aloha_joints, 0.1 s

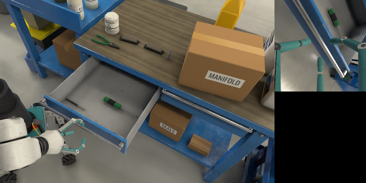R joints -28 25 37 122 72 -80 8, 367 -421 144, 53 44 -72, 83 -43 34, 54, tips 0 -33 200, 29 16 199, -29 17 199. Torso joints 419. Base. Camera 413 -845 904, 26 56 -78, 93 -35 6
[-0.485, 0.443, 0.651, 2.133, 1.263, -1.398, 0.142, 0.31, 0.000, -0.033, 0.200, 0.029, 0.016, 0.199, -0.029, 0.017, 0.199, 0.419, 0.000, 0.000, 0.000]

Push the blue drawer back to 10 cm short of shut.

[-0.484, 0.442, 0.646, 2.128, 1.256, -1.395, 0.139, 0.31, 0.000, -0.034, 0.199, 0.029, 0.017, 0.199, -0.029, 0.017, 0.200, 0.419, 0.000, 0.000, 0.000]
